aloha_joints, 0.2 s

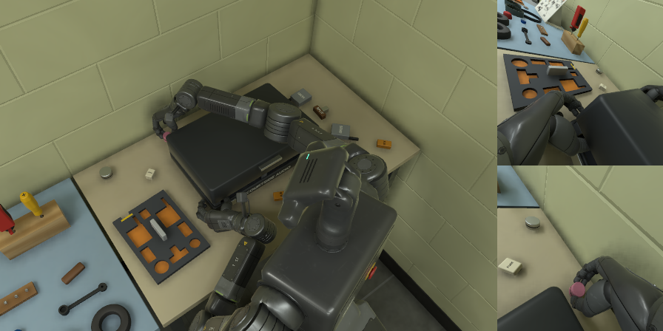R joints 73 20 -62 40 69 -57 5, 695 -198 42, -11 13 -98, 98 20 -8, 22, tips 14 27 124, 24 64 126, 6 65 125, -9 40 58, -21 40 53. L joints 27 5 -75 111 -34 -95 150, 405 -87 44, 67 -58 -46, -58 -80 16, 48, tips 15 -15 125, 24 -78 125, 6 -79 125, -10 -40 66, -21 -39 59. Torso joints 304. Base. Camera -101 427 1268, 33 -46 -82, -81 -59 0
[0.475, 0.088, -1.307, 1.933, -0.600, -1.658, 2.611, 0.51, 0.015, -0.015, 0.125, 0.024, -0.078, 0.125, 0.006, -0.079, 0.125, -0.010, -0.040, 0.066, -0.021, -0.039, 0.059, 1.279, 0.354, -1.078, 0.691, 1.199, -0.991, 0.083, 0.23, 0.014, 0.027, 0.124, 0.024, 0.064, 0.126, 0.006, 0.065, 0.125, -0.009, 0.040, 0.058, -0.021, 0.040, 0.053, 0.304, 0.000, 0.000, 0.000]

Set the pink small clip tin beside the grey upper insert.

[0.476, 0.085, -1.302, 1.932, -0.596, -1.661, 2.610, 0.49, 0.019, -0.017, 0.124, 0.024, -0.078, 0.125, 0.007, -0.079, 0.125, -0.010, -0.040, 0.066, -0.021, -0.039, 0.059, 1.339, 0.381, -1.066, 0.765, 1.188, -1.083, 0.138, 0.08, 0.017, 0.048, 0.119, 0.022, 0.052, 0.122, 0.006, 0.057, 0.122, -0.010, 0.041, 0.057, -0.021, 0.041, 0.052, 0.304, 0.000, 0.000, 0.000]
